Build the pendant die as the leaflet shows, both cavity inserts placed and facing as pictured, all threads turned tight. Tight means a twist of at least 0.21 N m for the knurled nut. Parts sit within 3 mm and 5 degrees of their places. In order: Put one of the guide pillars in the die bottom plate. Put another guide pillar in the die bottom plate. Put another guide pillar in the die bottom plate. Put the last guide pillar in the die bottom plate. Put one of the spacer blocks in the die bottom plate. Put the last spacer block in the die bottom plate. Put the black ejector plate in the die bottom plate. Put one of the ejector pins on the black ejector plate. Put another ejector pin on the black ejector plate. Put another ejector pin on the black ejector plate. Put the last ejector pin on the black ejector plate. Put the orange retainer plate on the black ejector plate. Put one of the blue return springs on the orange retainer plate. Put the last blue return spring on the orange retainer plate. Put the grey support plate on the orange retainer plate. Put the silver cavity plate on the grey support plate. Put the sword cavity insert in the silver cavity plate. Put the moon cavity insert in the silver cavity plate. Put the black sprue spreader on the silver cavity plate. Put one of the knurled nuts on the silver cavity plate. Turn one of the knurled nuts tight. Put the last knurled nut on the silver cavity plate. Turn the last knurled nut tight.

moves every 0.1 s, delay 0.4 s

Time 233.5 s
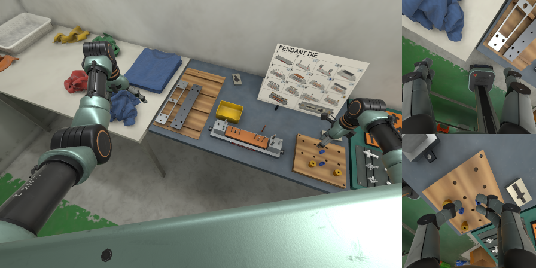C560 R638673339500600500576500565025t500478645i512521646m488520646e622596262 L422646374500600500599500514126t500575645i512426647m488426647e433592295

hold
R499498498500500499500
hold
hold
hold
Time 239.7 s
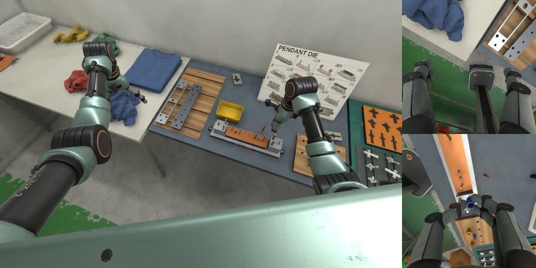C560 R579659353502600502550498587005t500489645i512512646m488510647e590616273 L422646374500600500599500514126t500575645i512426647m488426647e433592295

R457519509500495500500
R477541504
R492551501501499500500
R500545499
R501532498
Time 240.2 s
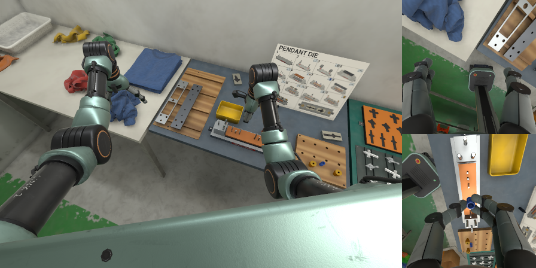C560 R549654360502600502537498593005t500489645i512512646m488510647e560618282 L422646374500600500599500514126t500575645i512426647m488426647e433592294

R501515498
R500504499
hold
hold
hold
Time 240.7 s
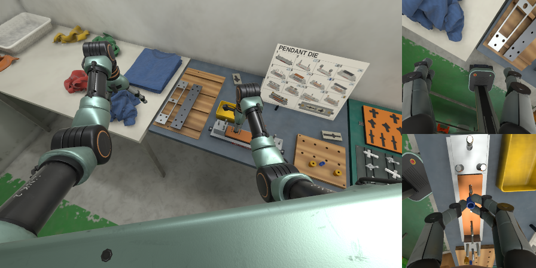C560 R544676360502600502535498594005t500489645i512512646m488510647e554619280 L422646374500600500599500514126t500575645i512426647m488426647e433592294

hold
hold
R501500499
hold
R501499499
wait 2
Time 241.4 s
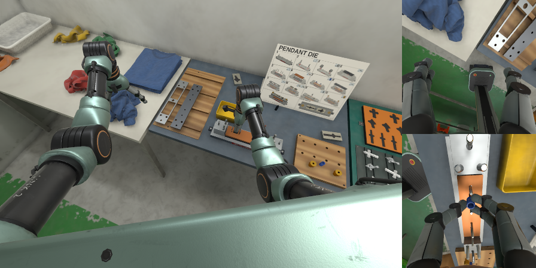C560 R545676361502600502535497594005t500489645i512512646m488510647e555619280 L422646374500600500599500514126t500575645i512426647m488426647e433592294

hold
R500500499
R500501500501500499500
R500502500501500498500
R499502499
R500502499
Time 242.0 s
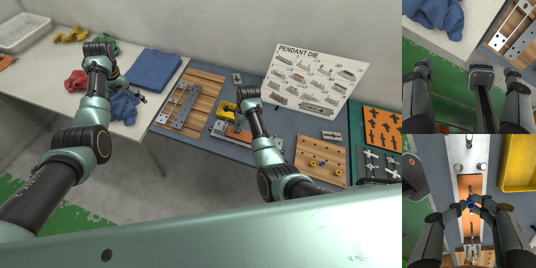C560 R545677361502600502535497594005t500489645i512512646m488510647e555619280 L422646374500600500599500514126t500575645i512426647m488426647e433592294

hold
R501500499
R500500499
R500501499
hold
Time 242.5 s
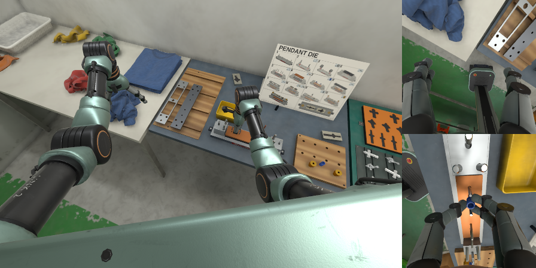C560 R545678361504600503535496594005t500489645i512512646m488510647e554619280 L422646374500600500599500514126t500575645i512426647m488426647e433592294

R500500499
R500500499
R501502499
R501503499
R500504499
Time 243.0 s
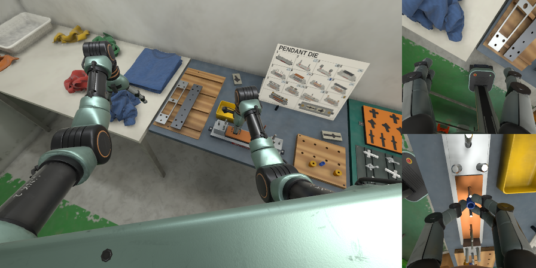C560 R545679361504600503535496594005t500489645i512512646m488510647e554619280 L422646374500600500599500514126t500575645i512426647m488426647e433592294

R500505499
R500505499
R500504499
R500504498
R500505498
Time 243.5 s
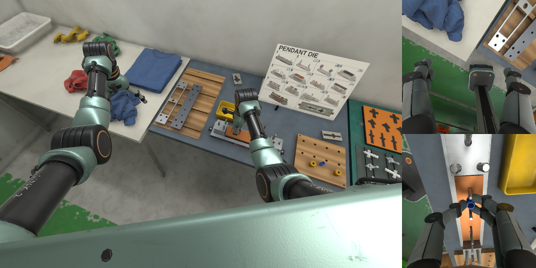C560 R545681361504600503535496594005t500489645i512512646m488510647e554619280 L422646374500600500599500514126t500575645i512426647m488426647e433592294

R500504499
hold
hold
hold
Rt500503499i500497499m500497499
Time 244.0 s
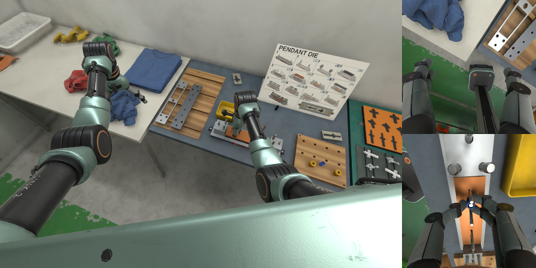C560 R545684361504600503535496594005t500489645i512512646m488510647e554619280 L422646374500600500599500514126t500575645i512426647m488426647e433592294

Rt500499500i500499500m500499500
Rt500498500i500502500m500502500
Rt500497500i500503500m500503500
Rt500497500i500505500m500504500
Rt500493500i500508500m500509500
Rt500492500m500509500
Rt500494500
Rm500503500
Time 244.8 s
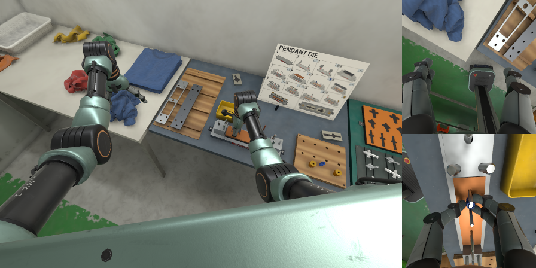C560 R545684361503600503535496594010t500486646i512514647m488512647e554619280 L422646374500600500599500514126t500575645i512426647m488426647e433592295

hold
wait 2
R500485499
R502471498
R507459496
R515454493
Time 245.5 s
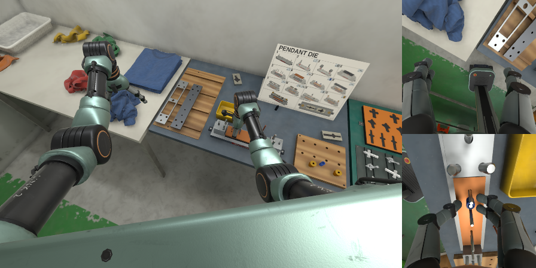C560 R545684361504600503535496594026t500478646i512521647m488521647e554619280 L422646374500600500599500514126t500575645i512426647m488426647e433592294

R531466486
R547482480499500501500
R556495477
R558500476
R557503475
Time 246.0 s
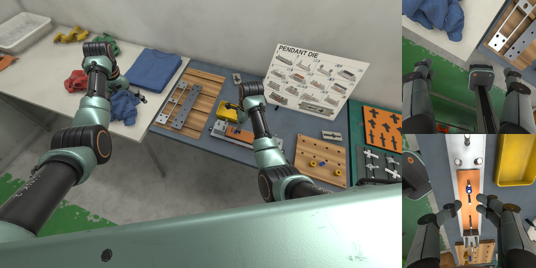C560 R548669360504600504535495594026t500478646i512521647m488521647e557620279 L422646374500600500599500514126t500575645i512426647m488426647e433592294

R555503476499500501500
R554502477
R556502476499500501500
R555502476
R556502476499500501500
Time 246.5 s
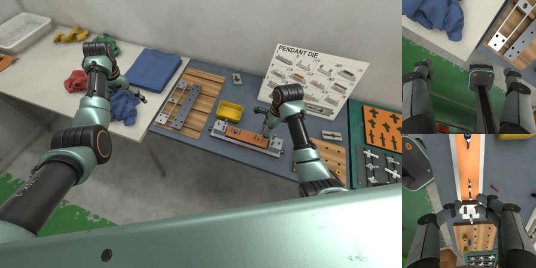C560 R576665348503600503535496594026t500478646i512521647m488521647e585620268 L422646374500600500599500514126t500575645i512426647m488426647e433592295

R555502477
R554503477
R555503476
R553505476500501501500
R548514478
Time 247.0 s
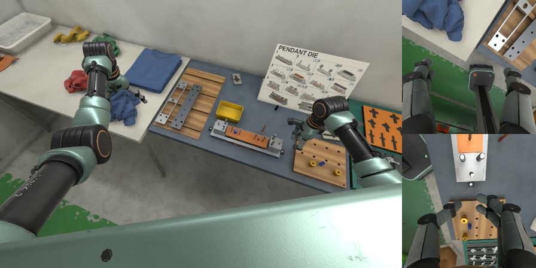C560 R606667336501600501535499594026t500478646i512521647m488521647e617603256 L422646374500600500599500514126t500575645i512426647m488426647e433592295

R540524482
R524532489
R507531496
R498520498
hold
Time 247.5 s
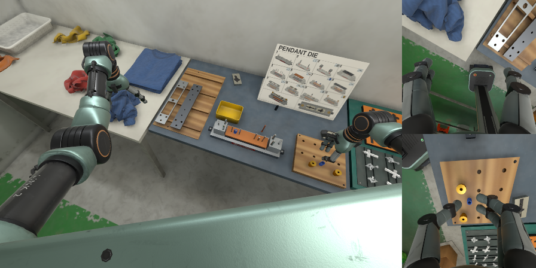C560 R635671324500600501536499593026t500478646i512521647m488521647e633580251 L422646374500600500599500514126t500575645i512426647m488426647e433592295

hold
hold
hold
hold
hold
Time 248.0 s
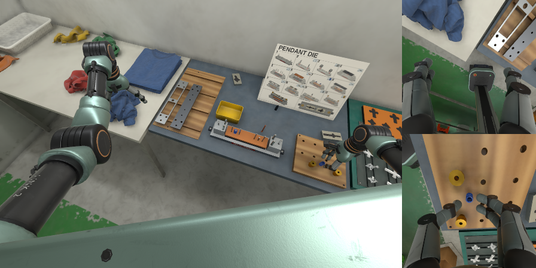C560 R641684321499600500536500593026t500478646i512521647m488521647e627591250 L422646374500600500599500514126t500575645i512426647m488426647e433592295

R498498499
hold
hold
hold
R499506498499499500500
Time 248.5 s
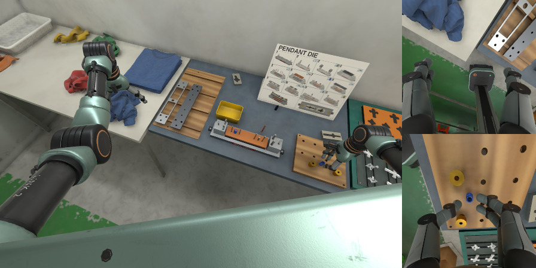C560 R641684322500600501536500593026t500478646i512521647m488521647e627591250 L422646374500600500599500514126t500575645i512426647m488426647e433592295

R499513498
R498514499500500500500
R499510499
hold
hold
R500499499
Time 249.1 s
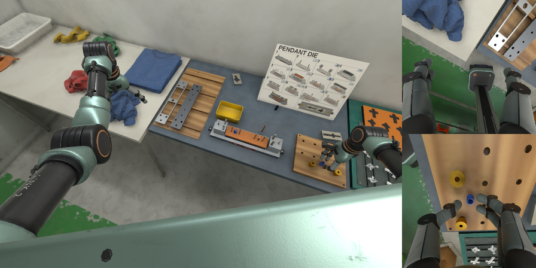C560 R641687321500600500535501594026t500478646i512521647m488521647e625594251 L422646374500600500599500514126t500575645i512426647m488426647e433592295

hold
hold
Rt500505500i500496500m500495500
Rt500506500i500495500m500494500
Rt500506500i500495500m500494500
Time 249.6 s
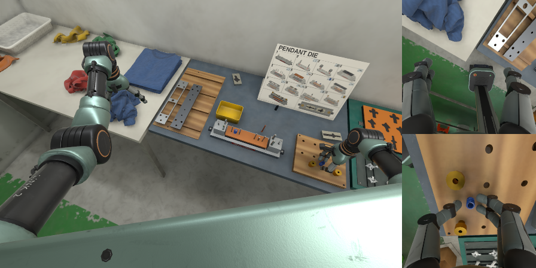C560 R641690321500600500535500594026t500478646i512521647m488521647e623596252 L422646374500600500599500514126t500575645i512426647m488426647e433592295

R499498498t500506500i500495500m500494500
Rt500506500i500495500m500494500
Rt500506500i500495500m500494500
Rt500506500i500495500m500494500
Rt500503499i500498499m500497499
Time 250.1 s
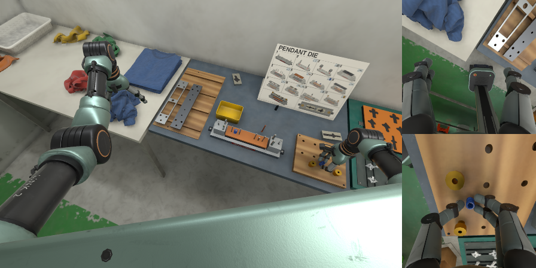C560 R641690321500600500535500594015t500484646i512517647m488515647e623597252 L422646374500600500599500514126t500575645i512426647m488426647e433592295

Rt500505497i500496498m500496498
Rt500507496i500494497m500496497
hold
Rt500508497i500493498m500495498
hold
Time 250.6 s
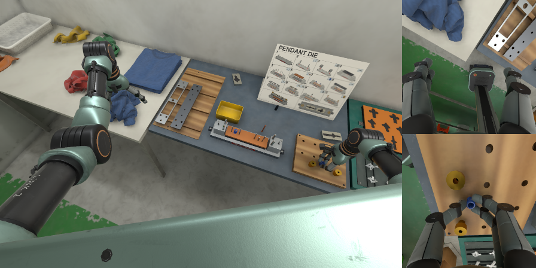C560 R641690321500600500535500594007t500488647i512514647m488510648e623596251 L422646374500600500599500514126t500575645i512426647m488426647e433592295

hold
R499485500
R497471503
R488466515500499500500
R478468528500498500500
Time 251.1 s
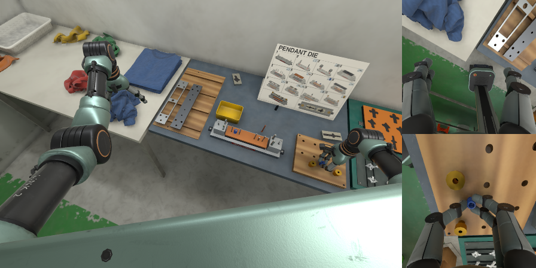C560 R641690321500600500535500594005t500489645i512513647m488510646e623596251 L422646374500600500599500514126t500575645i512426647m488426647e433592295

R469473538
R462479542501499500500
R454483537501501500500
R448484528501503500500
R444485520501504500500
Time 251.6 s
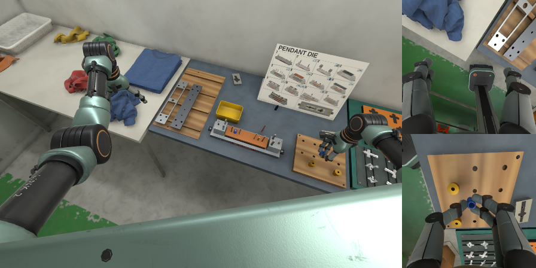C560 R634676330500600500534500594004t500490645i512513647m488509646e626592254 L422646374500600500599500514126t500575645i512426647m488426647e433592295

R441486515502504500500
R441488511502504500500
R441489509
R440490507501500501500
R442493506501498501500
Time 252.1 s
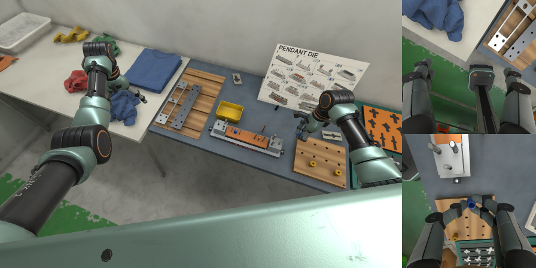C560 R608667347500600502538498593004t500490645i512513647m488509646e612605265 L422646374500600500599500514126t500575645i512426647m488426647e433592295

R453506502501497500500
R466519497500496500500
R485529494500497500500
R499531494
R503520496
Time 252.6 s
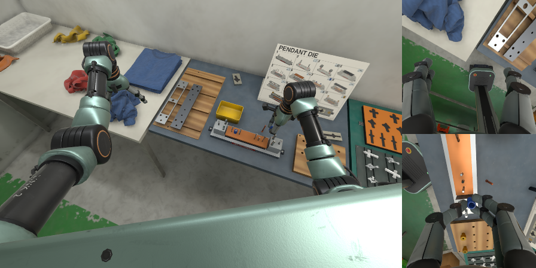C560 R577663352499600504539496592004t500490645i512513647m488509646e590617271 L422646374500600500599500514126t500575645i512426647m488426647e433592295

R502508499
hold
hold
R500499499
hold
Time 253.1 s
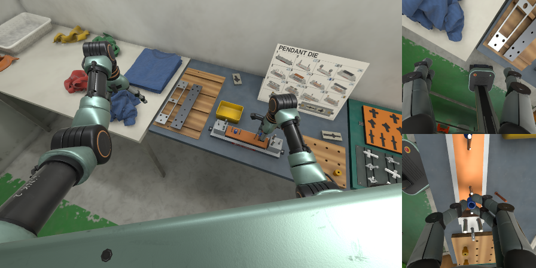C560 R571676350499600504535497593004t500490645i512513647m488509646e580622268 L422646374500600500599500514126t500575645i512426647m488426647e433592295

hold
hold
hold
hold
R499500499501500500500
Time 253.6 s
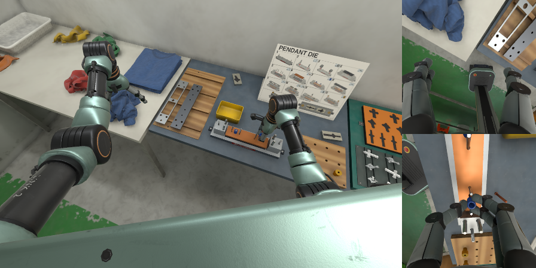C560 R572677350499600504536496593004t500490645i512513647m488509646e580622268 L422646374500600500599500514126t500575645i512426647m488426647e433592295

R500501499
R500502498501500500500
R500502498
R500502499
R500501499
R499501499
hold
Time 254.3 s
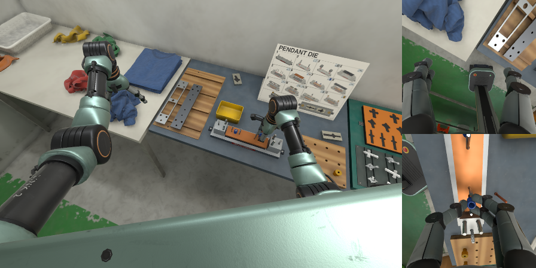C560 R572678350499600505536495593004t500490645i512513647m488509646e580622268 L422646374500600500599500514126t500575645i512426647m488426647e433592295

R500500499
R500500499
R500500499
R500501499
R500502499
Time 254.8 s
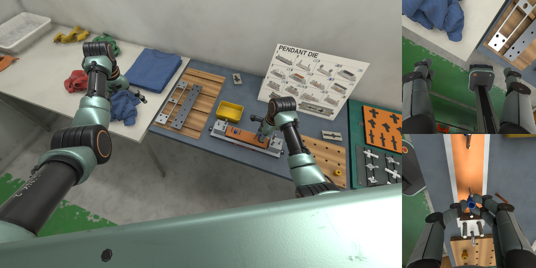C560 R572679350499600506536495593004t500490645i512513647m488509646e580622267 L422646374500600500599500514126t500575645i512426647m488426647e433592295

R499504499
R499504498
R500504498
R500505499
R500505499
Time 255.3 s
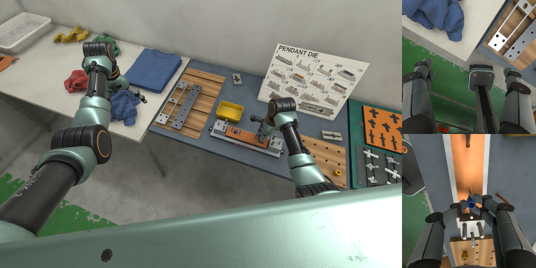C560 R572680350499600505536495593004t500490645i512513647m488509646e580622267 L422646374500600500599500514126t500575645i512426647m488426647e433592295

R500505499
R500504499
R500502499
hold
hold
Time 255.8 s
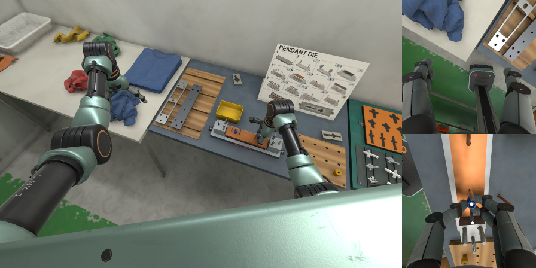C560 R572683350499600505536495593004t500490645i512513647m488509646e579622267 L422646374500600500599500514126t500575645i512426647m488426647e433592295

Rt500506498i500494498m500495498
Rt500502499i500497499m500499499
Rt500494500i500503499m500506500
Rt500489500i500507500m500511500
Rt500489500i500508500m500511500
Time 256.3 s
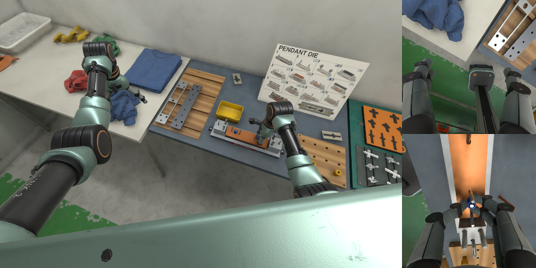C560 R572684350499600506535495593004t500490645i512513647m488509646e579622267 L422646374500600500599500514126t500575645i512426647m488426647e433592295

Ri500506500m500509500
Rt500497500m500504500
Ri500501500m500501500
hold
hold
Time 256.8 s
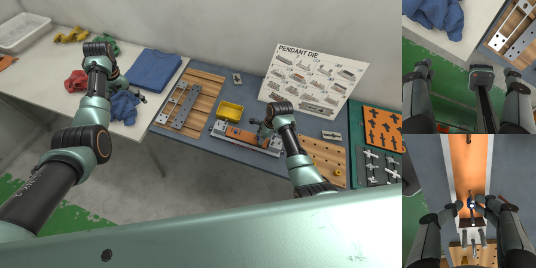C560 R572684350499600505536495593023t500479645i512520647m488519646e579622267 L422646374500600500599500514126t500575645i512426647m488426647e433592295

R500489499t500491500i500508500m500508500
R499478499t500483500i500517500m500517500
R498466501t500481500i500519500m500520500
R496461504i500514500m500514500
R490468517t500493500
R483483528
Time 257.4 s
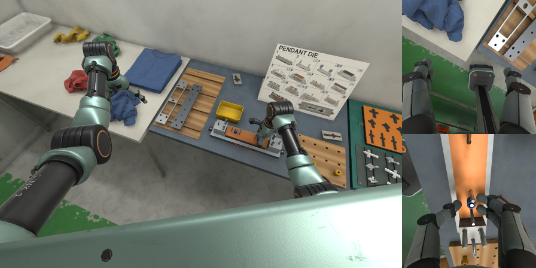C560 R572683350499600505536495593029t500476646i512522647m488522646e579622267 L422646374500600500599500514126t500575645i512426647m488426647e433592295

R483499527
R487508518
R494507508
hold
hold
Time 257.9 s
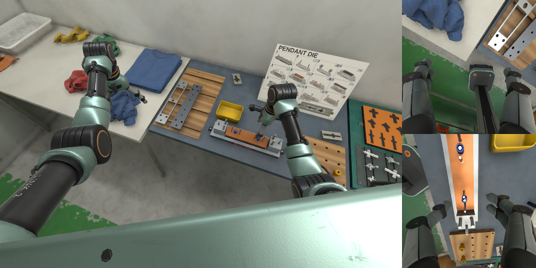C560 R567668357499600506536495593066t500458646i512541647m488541647e576620276 L422646374500600500599500514126t500575645i512426647m488426647e433592295

hold
hold
hold
R500500500
hold
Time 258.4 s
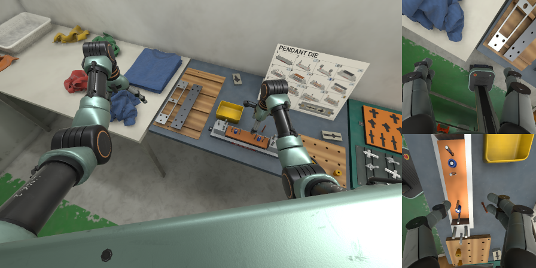C560 R564671362499600505535495593067t500457646i512541647m488541647e572619280 L422646374500600500599500514126t500575645i512426647m488426647e433592294

hold
R500499499
hold
hold
B503500504
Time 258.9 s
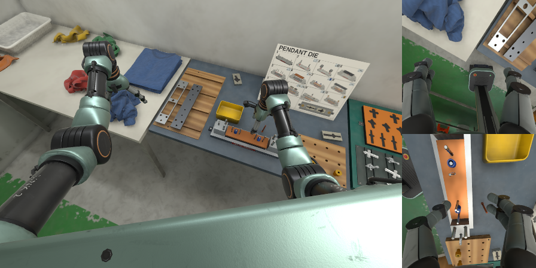C560 R564671362499600506535495593067t500457646i512541647m488541647e572619280 L422646374500600500599500514126t500575645i512426647m488426647e433592294

B512499515
R500499500 B525498529
B537497542
B546497553
B549497557
B549497557
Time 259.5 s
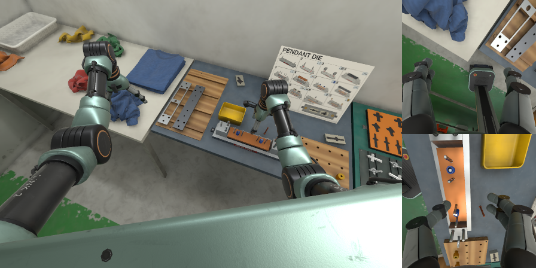C560 R564670364499600506536495593067t500457646i512541647m488541647e572619280 L422645375500600500599500514126t500575645i512426647m488426647e433592296

B543498551
B534498541
B522499528
B509499513
hold
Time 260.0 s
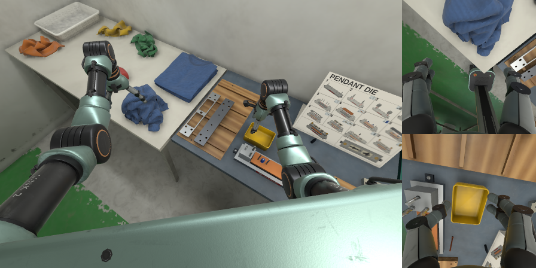C560 R564671362499600505535496593067t500457646i512541647m488541647e573618275 L422646373500600499599500514126t500575645i512426647m488426647e435592292

hold
hold
hold
hold
hold
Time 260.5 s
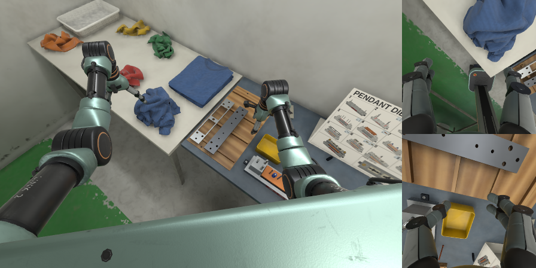C560 R565671362499600505536495593067t500457646i512541647m488541647e572619279 L422646373500600500599500514126t500575645i512426647m488426647e433593294

hold
hold
hold
R492502501500493500500
R483506505499484500500
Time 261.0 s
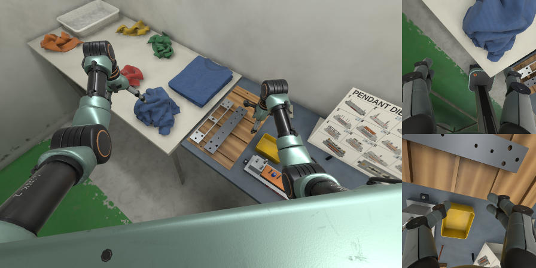C560 R565671362499600505535495593067t500457646i512541647m488541647e572619279 L422646374500600500599500514126t500575645i512426647m488426647e433592294

R477508506499476500500
R476508506499471499500
R476508506499468499500
R477507505499466499500
R479507505499466499500
